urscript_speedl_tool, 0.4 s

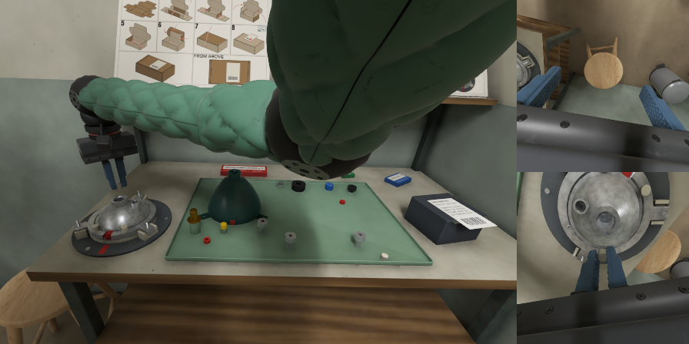R -344 302 524, 0 100 -1, -74 0 -67, 12. L -659 106 322, 0 100 0, -100 0 1, 110. Base. Camera 401, 1 44 90, 100 -3 0

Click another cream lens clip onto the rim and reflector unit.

speedl(in_tool([-0.049, 0.034, 0.093, 0.01, 0.00, -0.08]), a=5) # right
rq_move(254) # right
speedl(in_tool([0.000, 0.000, 0.000, 0.00, 0.00, 0.00]), a=5) # left
rq_move(0) # left
set_base([0.000, 0.000, 0.000])
